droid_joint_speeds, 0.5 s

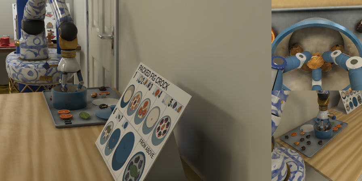R joints -9 41 4 96 -4 44 -133, 545 104 861, -1 0 -100, -85 52 0, 24, tips 0 -20 147, 17 10 146, -18 11 146. Torso joints 528. Base. Camera 2337 -142 1341, -93 27 -25, 28 96 1

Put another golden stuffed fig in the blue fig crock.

[0.00, 0.10, 0.00, 0.00, -0.02, -0.10, 0.01, 0.84, 0.000, -0.002, 0.000, 0.002, 0.002, 0.000, -0.003, 0.002, 0.001, 0.000, 0.000, 0.000, 0.000]
